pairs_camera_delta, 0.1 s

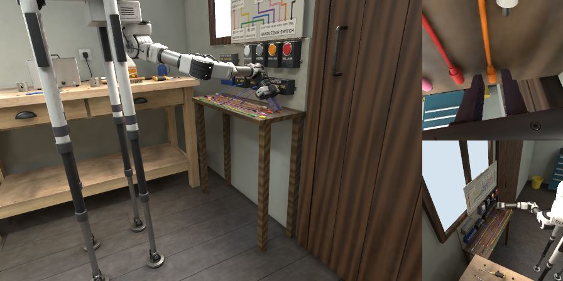R 323 -155 1238, 41 88 -23, 81 -24 54, 23. Base. Camera 1061, -5 -94 -33

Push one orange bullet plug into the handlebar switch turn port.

position x=+0 y=+6 z=+2 rotation rx=+0.0 ry=-0.2 rz=-0.1
